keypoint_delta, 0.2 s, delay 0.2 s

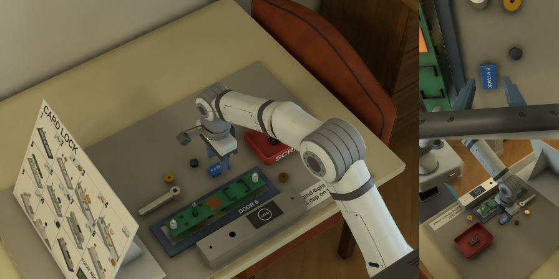R -25 1418 1040, 1 100 0, -55 1 84, 46. Camera 2261, -3 79 62, 100 3 0

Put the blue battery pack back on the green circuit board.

R500524500488499519513499480
